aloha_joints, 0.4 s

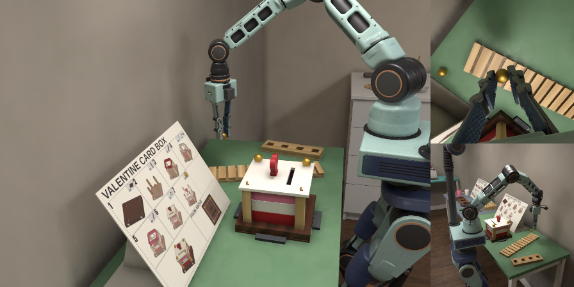R joints 26 42 38 95 -31 54 47, 556 11 972, 1 -1 -100, -39 -92 0, 22. Torso joints 407. Base. Camera 37 1114 1464, 41 -82 -40, -90 -42 -6
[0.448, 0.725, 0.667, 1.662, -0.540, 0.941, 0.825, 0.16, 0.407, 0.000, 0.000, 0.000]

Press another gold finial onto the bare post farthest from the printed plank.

[0.373, 0.592, 0.743, 1.815, -0.492, 0.930, 0.992, 0.00, 0.407, 0.000, 0.000, 0.000]
